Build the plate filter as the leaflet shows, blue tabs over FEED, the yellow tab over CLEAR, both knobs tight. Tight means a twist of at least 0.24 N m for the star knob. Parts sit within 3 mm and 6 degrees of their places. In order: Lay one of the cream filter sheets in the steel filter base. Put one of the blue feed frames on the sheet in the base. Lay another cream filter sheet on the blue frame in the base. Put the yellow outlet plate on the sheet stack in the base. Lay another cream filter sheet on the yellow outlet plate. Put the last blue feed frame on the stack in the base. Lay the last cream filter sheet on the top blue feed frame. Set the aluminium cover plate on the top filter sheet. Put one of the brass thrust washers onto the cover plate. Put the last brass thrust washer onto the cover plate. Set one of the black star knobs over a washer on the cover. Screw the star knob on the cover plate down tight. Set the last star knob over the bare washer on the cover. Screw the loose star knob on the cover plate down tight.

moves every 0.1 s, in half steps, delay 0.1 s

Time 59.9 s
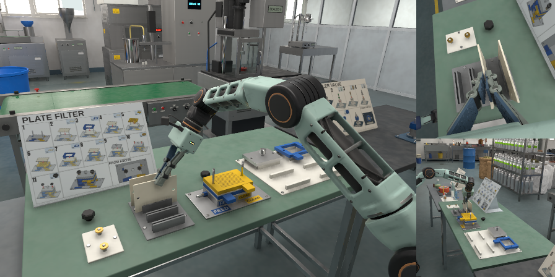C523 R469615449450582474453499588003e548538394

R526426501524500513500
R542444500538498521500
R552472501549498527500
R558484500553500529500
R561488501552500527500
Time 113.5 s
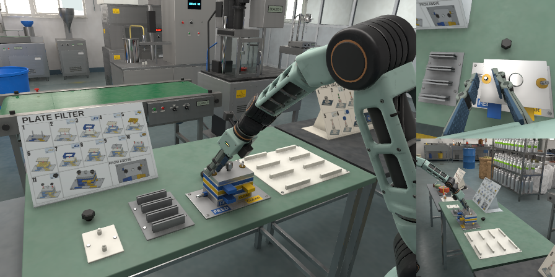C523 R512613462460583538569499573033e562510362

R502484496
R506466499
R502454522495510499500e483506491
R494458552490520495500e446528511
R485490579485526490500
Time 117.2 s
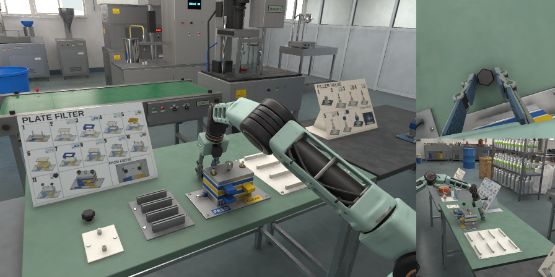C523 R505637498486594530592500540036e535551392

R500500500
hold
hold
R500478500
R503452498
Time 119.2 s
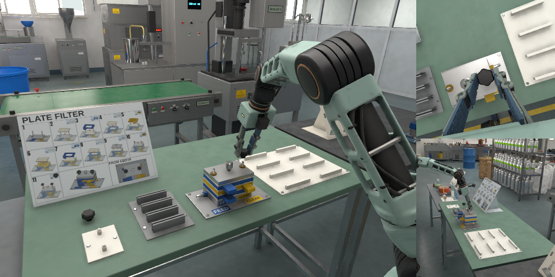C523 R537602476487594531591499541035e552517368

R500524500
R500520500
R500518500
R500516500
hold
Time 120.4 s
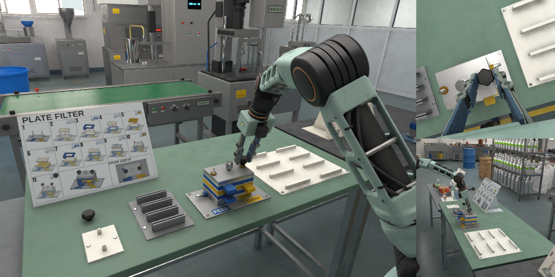C523 R537609475487594531591499541035e551519369

hold
hold
hold
R500500500500490496500
R498500501494472487500
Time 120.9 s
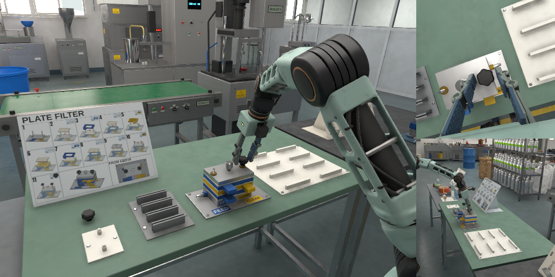C523 R537609475487594531591499542047e551519369

R498500501490456483500
R499500503490444480500
R501500502491428477500
R498500501491408477500
R499500503491396477500
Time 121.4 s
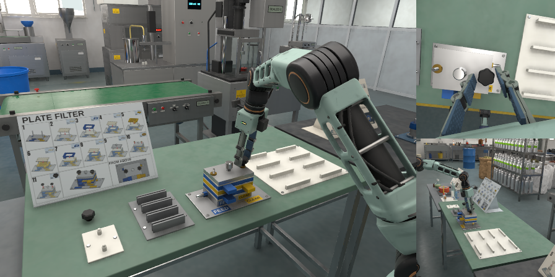C523 R537609476493598517555490583047e552522377

R501500502490390480500
R498500501489390486500
R499500503487388489500
R499500503490390492500
R500502500495390496500e511508519
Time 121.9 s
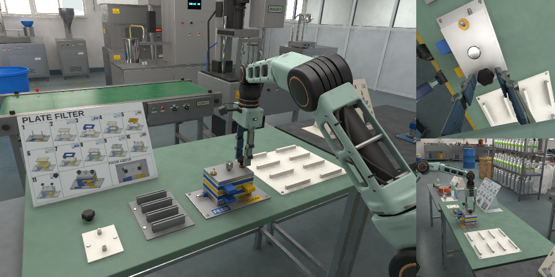C523 R537609476499600501455499589047e556527389

R499500498498388501500
R500500500501390502500
R500498500501390502500
R499500498500390500500
R500500500500390500500
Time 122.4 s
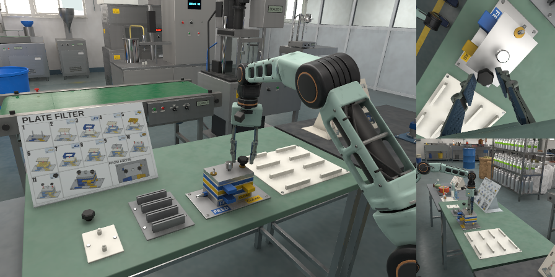C523 R537609476500600500400500504047e561527392

R500500500501390502500
R500500500501390502500
R500500500500388500500
R500500500500390500500
R500500500500390500500
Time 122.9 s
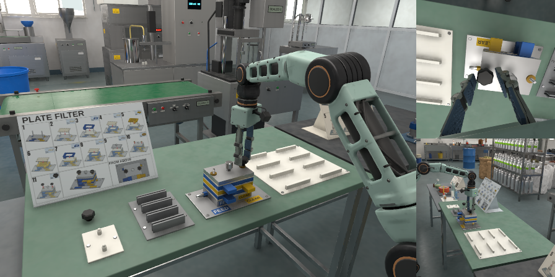C523 R537609476500600500447500415047e566526394

R500500500500392500500
R498500501501390502500e512498504
R500500500501390502500
R499500498500388500500
R500500500500388500500
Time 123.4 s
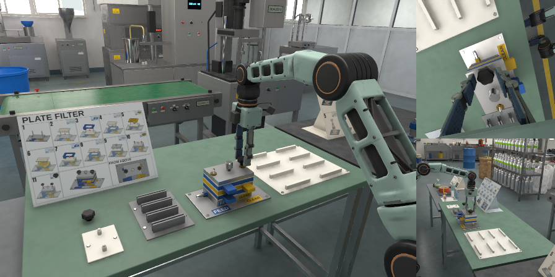C523 R537609476500600500547500412047e571525396

R500500500500388500500
R502500499500390500500
R500500500501390502500
R500500500501406502500
R500500500500438500500
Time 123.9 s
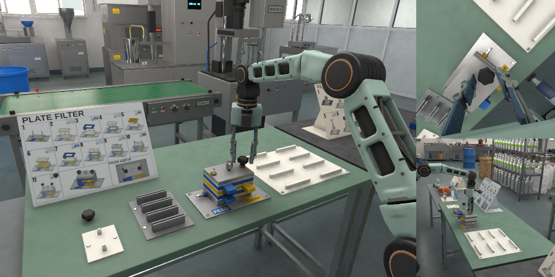C523 R537609476500600500600500496047e576526399

R500500500500458500500
R500500500500464500500
R500500500500466500500
R499502498500466500500e516506511
R500502500500470500500e536512520
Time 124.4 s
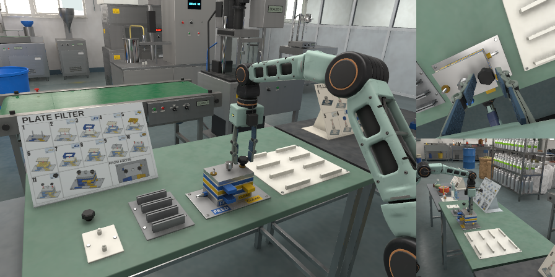C523 R537609476500600500593500536047e579526400

R501500502500484500500
hold
hold
hold
hold
R502500499498500501496
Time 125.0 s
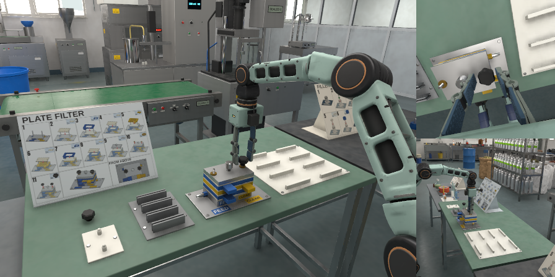C523 R537609476500600500589500546047e583528402

R504502500498502501483
hold
hold
hold
R500500500500508500500
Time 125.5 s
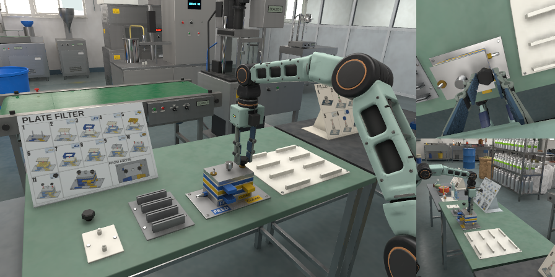C523 R537609476500600500589500545035e584528403

R500500500500550500494
R500500500500594500500
R500500500500614500500
R501500502500616500500
R501500502499618498500
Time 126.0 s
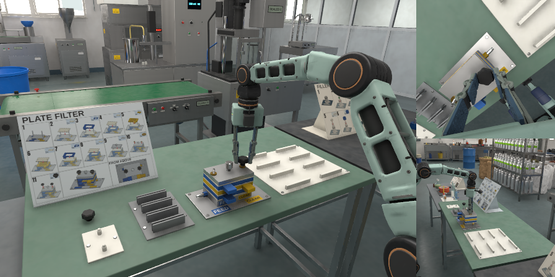C523 R537609476499600500599501488035e581526401

R501502502499618498500
R501502502499620498500
R503502501499618498500
R503502501499618498500
R503502501499618498500
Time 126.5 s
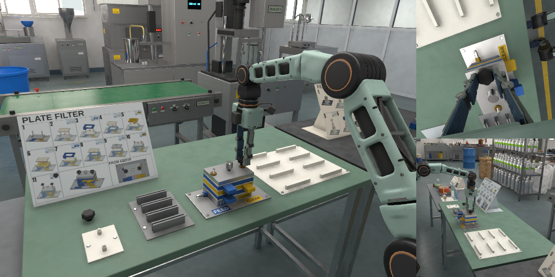C523 R537609476499600501532501405035e576525398

R503502501499620498500
R503502501498618497500
R503502501497618499500
R504502500497618499500
R503502498497620499500
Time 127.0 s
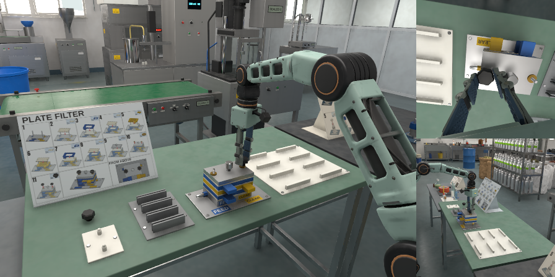C523 R537610476500600501429501429035e570525395

R503502498497618499500
R502502499499618498500
R502502499499618498500
R502502499499616498500
R502502499499616498500
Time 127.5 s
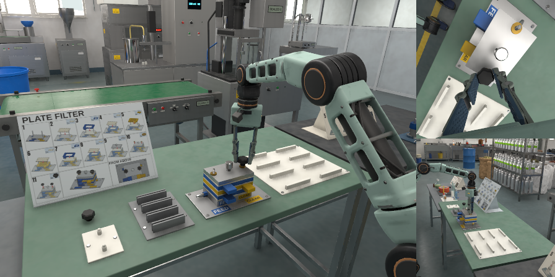C523 R537610477500600500406500534035e564526393

R502502499499618498500
R502502499499620498500
R500502500497616499500
R500502500497618499500
R500502500499618498500
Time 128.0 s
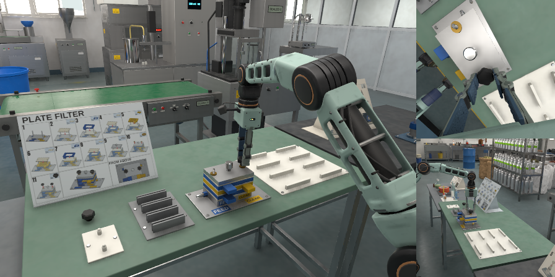C523 R537610476500600500489500599035e559528391

R501502502499618498500
R501502502497618499500
R501502502497608499500
R501500502499566498500
R501500502500524500500
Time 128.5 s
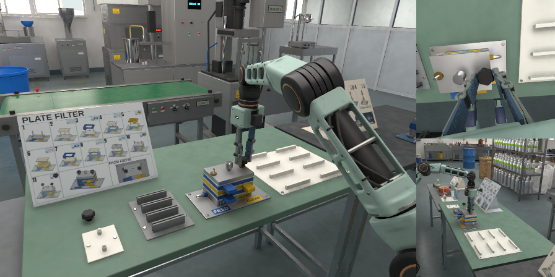C523 R537610476499600500583501555035e553530390

R502500503500504500500
hold
hold
R501500502502500499512
hold
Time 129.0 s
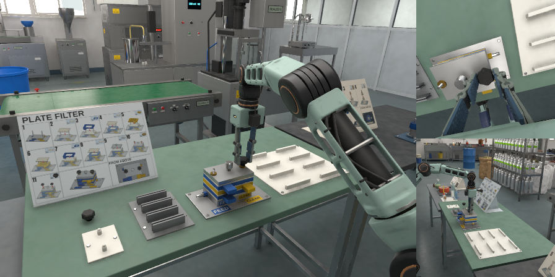C523 R537610476499600499589501546035e552531390

hold
R500500500
R500500500500490500500
R500500500500450500500
R500500500500406500500
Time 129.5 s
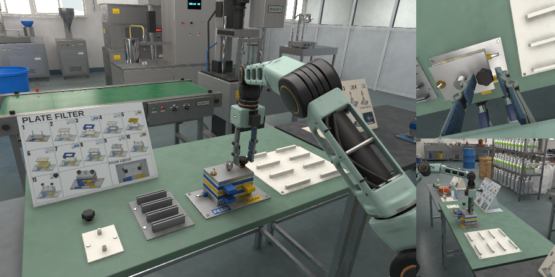C523 R537610476500600500588500548047e552530390

R500500500500384500500
R500500500501382502500
R500500500501382502500
R500500500500384500500
R499500498500382500500
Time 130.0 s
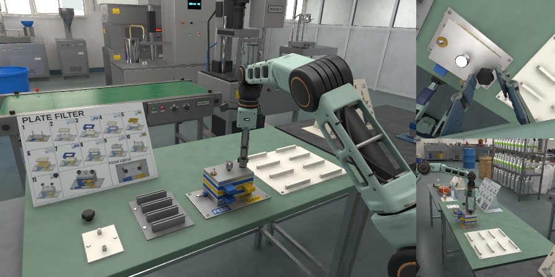C523 R537610476500600500505500600047e558528391

R500500500500380500500
R500500500500384500500
R498500501500384500500
R500500500499382503500
R500500500499382503500
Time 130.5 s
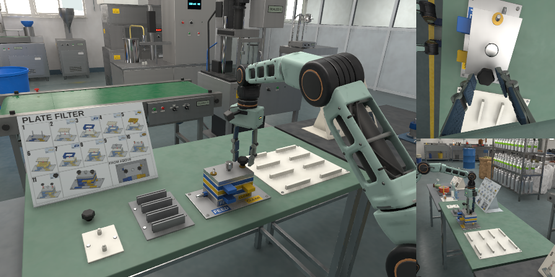C523 R537610476501600500412501548047e564526393

R500500500500384500500
R499500498500382500500
R500500500500382500500
R500500500501382502500
R500500500501380502500
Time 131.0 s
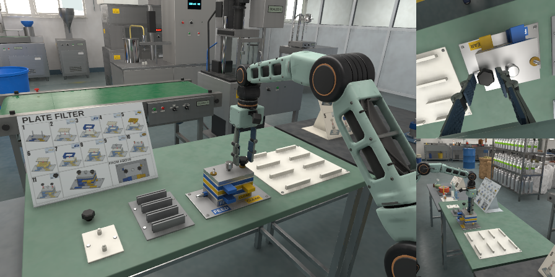C523 R537610476500600500418500443047e570526396

R502500499500384500500
R500500500500384500500
R498500501500382500500
R500500500501384502500
R500500500501382502500
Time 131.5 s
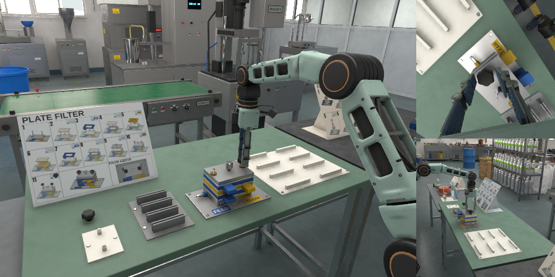C523 R537610476500600500516500401047e575526398

R500500500500382500500
R500500500500382500500
R500500500500382500500
R500500500501382502500
R499500498501382502500
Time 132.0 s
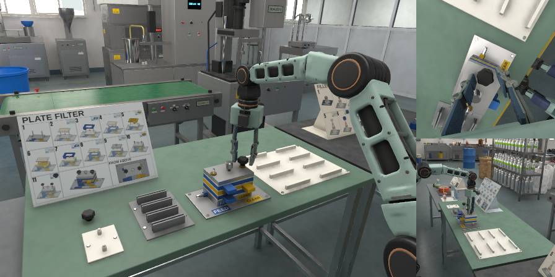C523 R537610476500600500596500472047e581527401

R500500500500390500483
R500500500500432500500
R500500500500478500500
R499500498500496500500
hold
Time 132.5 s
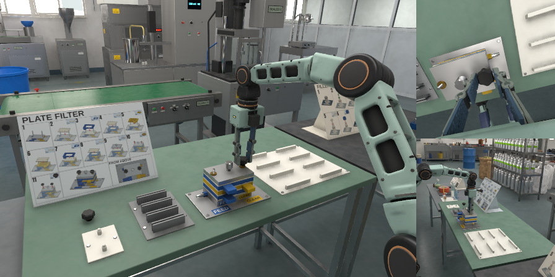C523 R537610476500600500589500545035e585528403

hold
R500500500500510500494
R500500500500550500500
R500500500500594500500
R500500500500614500500
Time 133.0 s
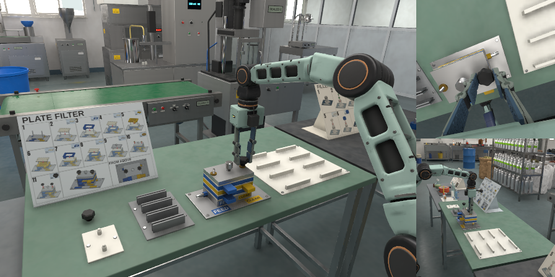C523 R537610476500600500595500530035e584528403

R500500500499616498500
R500500500499616498500
R500500500500620500500
R500500500500618500500
R500500500499618498500
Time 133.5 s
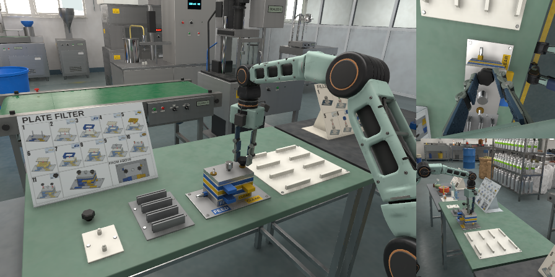C523 R537610476499600501570501429035e579526399

R500500500499620498500
R502500499499618498500
R502500499499618498500
R502500499497616499500
R502500499497616499500
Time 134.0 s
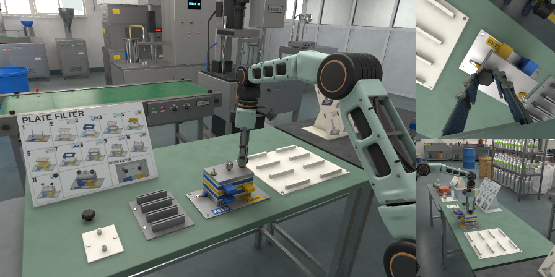C523 R537610476500600501466501406035e573525396

R502500499499618498500
R502500499499618498500
R502500499499616498500
R502500499499618498500
R502500499500618500500
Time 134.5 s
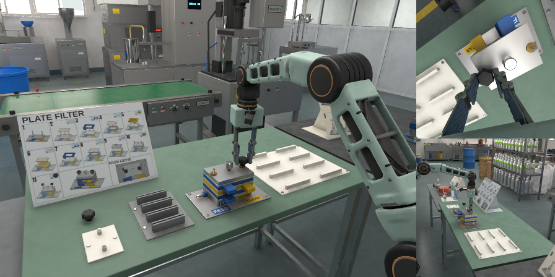C523 R537610476500600500401500490035e567526394

R502500499500618500500
R500500500499618498500
R500500500499620498500
R500500500499618498500
R500500500499616498500
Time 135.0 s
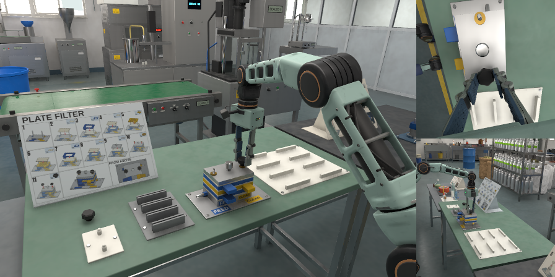C523 R537610476500600500448500585035e562527393

R500500500497616499500e472510491
R500500500497618499500
R500500500499620498500
R500500500499618498500
R500500500497608499500
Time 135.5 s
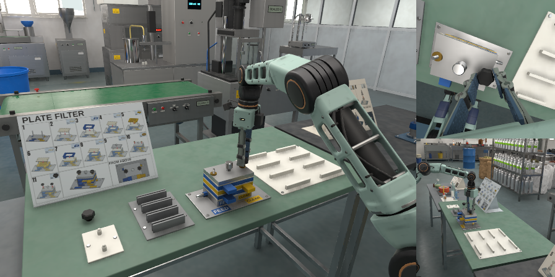C523 R537610476500600500554500584035e555529390

R500500500497566499500
R500500500500524500500
R500500500500504500500
hold
R500500500500500500512
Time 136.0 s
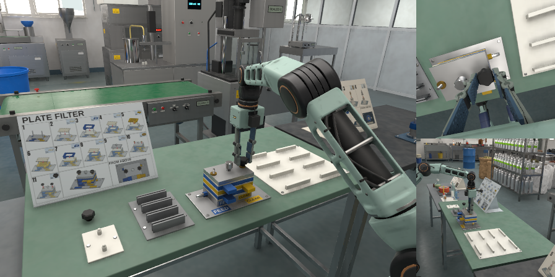C523 R537610476500600500589500546035e552530390

hold
hold
hold
R500500500500492500500
R500500500500450500500
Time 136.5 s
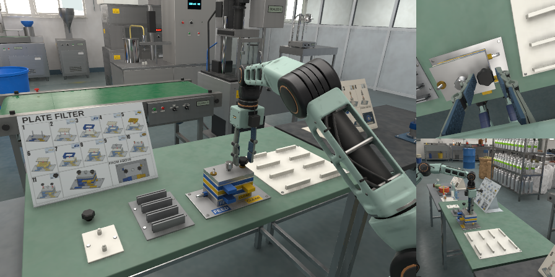C523 R537610476500600500589500546047e552530390

R500500500500406500500
R500500500500386500500
R500498500501384502500
R500500500501382502500
R502500499500380500500
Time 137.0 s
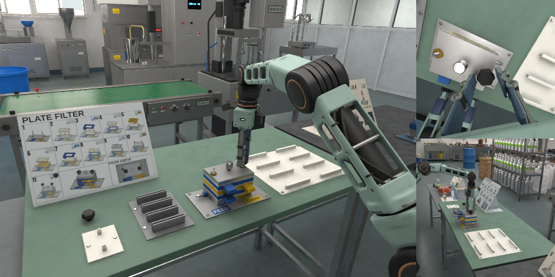C523 R537610476500600500528500596047e556528391

R500500500500382500500
R500500500501384502500
R500500500501382502500
R500500500500382500500
R500500500500384500500
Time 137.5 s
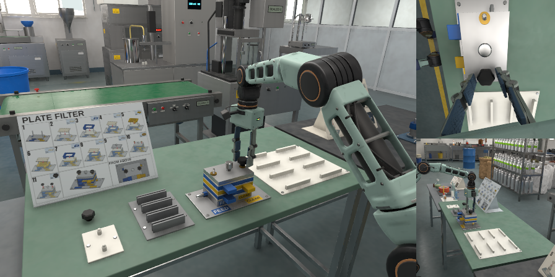C523 R537610476500600500425500566047e563526393

R500500500500384500500
R502500499500384500500
R500500500500382500500
R500500500500382500500
R500498500501380502500
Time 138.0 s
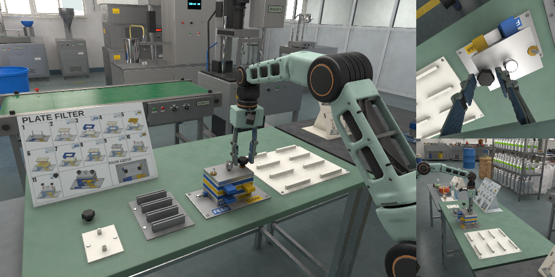C523 R537610476501600500407501462047e568525395

R500500500501380502500
R501500502500382500500
R500500500500382500500
R500500500500382500500
R500500500500384500500
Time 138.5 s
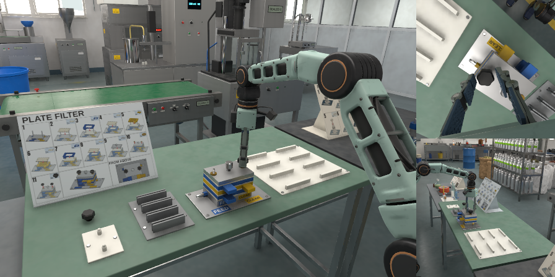C523 R537610476500600501495501400047e574525397

R500500500500382500500
R500500500500382500500
R500500500500384500500
R500500500499382503500
R500500500499382503500
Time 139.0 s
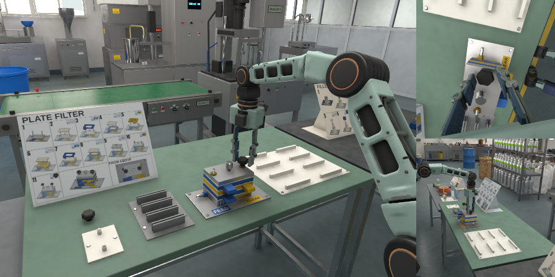C523 R537610476500600500588500452047e580526400

R500500500500382500500
R500500500500392500483
R500500500500434500500
R502500499500478500500
R499500498
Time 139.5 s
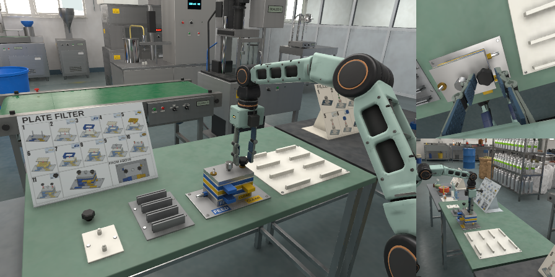C523 R537610477500600500590500544040e585528404

hold
hold
R500500500500508500494
R500500500500550500500
R500500500500594500500
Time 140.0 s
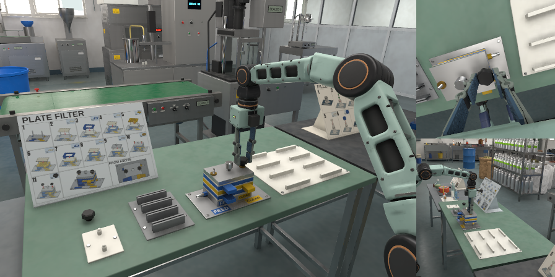C523 R537610476500600500590500543035e585528403

R500502500500616500500
R500502500500618500500
R500502500499618498500
R500502500499618498500
R500502500499616498500
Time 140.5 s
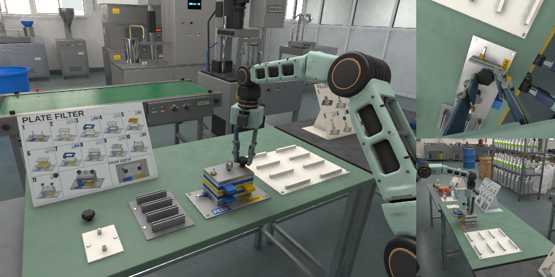C523 R537610476499600500584501446035e580526400

R500502500499620498500
R502502499499620498500
R502502499497620499500
R502502499497618499500
R500502500497616499500
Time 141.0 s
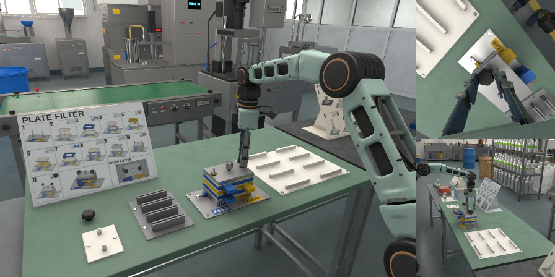C523 R537610476499600501487501401035e574525397

R502502499497620499500
R502502499497616499500
R502502499497618499500
R502502499497618499500
R502502499497618499500
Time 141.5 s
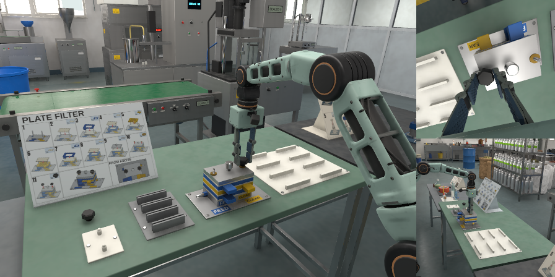C523 R537610476501600501405501467035e568525395

R502502499498618501500
R502502499500618500500
R500502500500618500500
R500502500499618498500
R500502500499620498500
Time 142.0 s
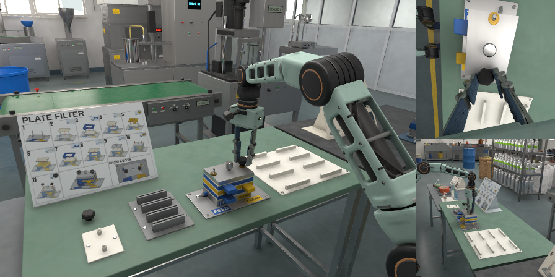C523 R537610476500600500429500571035e563526393

R500502500499620498500
R500502500499618498500e472512491
R500502500497618499500
R500502500497616499500
R500502500497616499500
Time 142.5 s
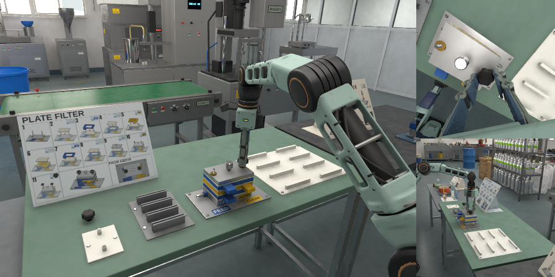C523 R537610476500600500534500594035e556529391

R500502500499610498500
R500502500499568498500
R500502500500524500500
hold
hold
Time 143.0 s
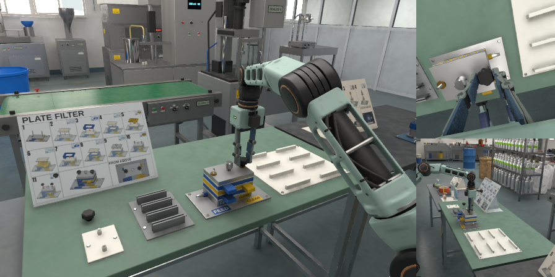C523 R537610476499600500589501546035e552530390

R500502500500498500512
hold
hold
R500498500500500500500
R500498500500492500500
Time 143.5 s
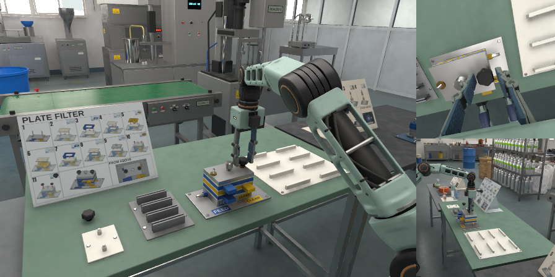C523 R537611476499600500589501546047e552530390

R500500500500450500500
R500500500500406500500
R501498502500388500500
R500498500501382502500
R500500500501382502500
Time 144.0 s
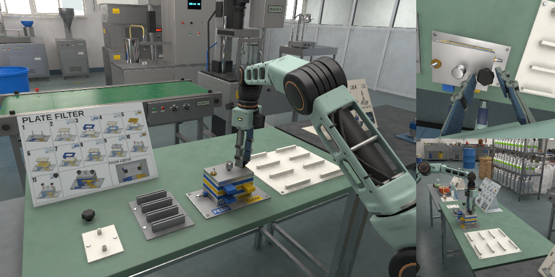C523 R537610476500600499548501588047e555529391

R500500500500382500500
R500500500500382500500
R500502500501382502500
R500500500501382502500
R500500500500382500500
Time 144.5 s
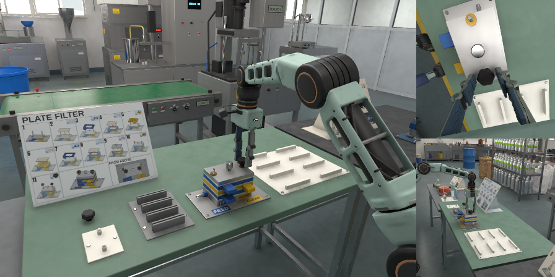C523 R537611476500600500442500581047e562527393

R500500500500382500500
R500500500500382500500
R500500500500382500500
R500500500498384501500
R500500500499382503500
